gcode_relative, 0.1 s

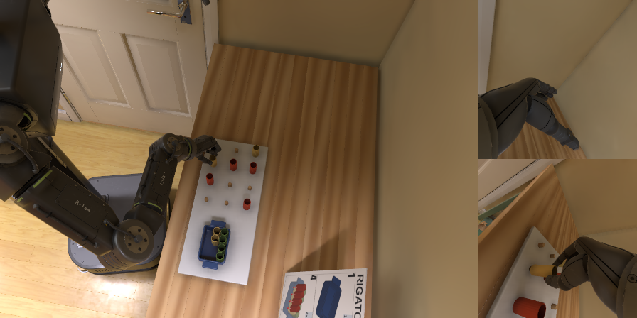R 466 -53 72, 42 -26 -87, 57 82 3, 10, tips 13 22 105, 13 51 106, 5 37 62, -8 34 55, -18 33 50. L 506 137 530, 74 -57 -34, -54 -82 19, 81, tips 13 10 103, 18 -89 104, 3 -89 105, -11 -90 102, -24 -88 86. Camera 476 -567 1165, 6 42 -91, 100 -9 2

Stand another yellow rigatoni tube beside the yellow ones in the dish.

T1 G91 G1 X-1.7 Y-14.7 Z12.5 A0.5 B-0.3 C-1.6 S0.0
T1 M100 (little) 1.0 0.0 -0.1
